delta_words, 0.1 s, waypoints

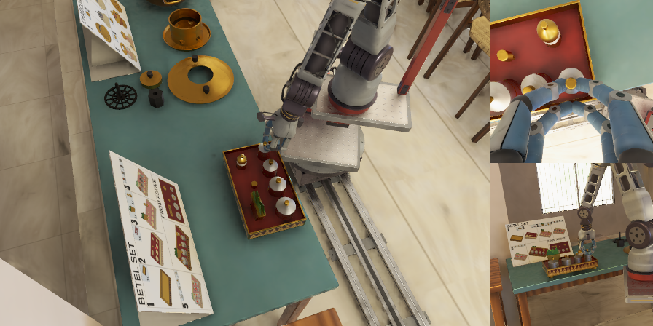R 116 998 708, -25 97 -3, -9 0 100, 8, tips 18 -12 146, 18 12 145, -18 6 143, -18 -4 143. Base. Camera 1105, 3 84 54, 100 -3 0

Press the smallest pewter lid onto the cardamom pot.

R right 0 tipaway 0 close 8t500518491i500474487m500481490r500518490 B500500500
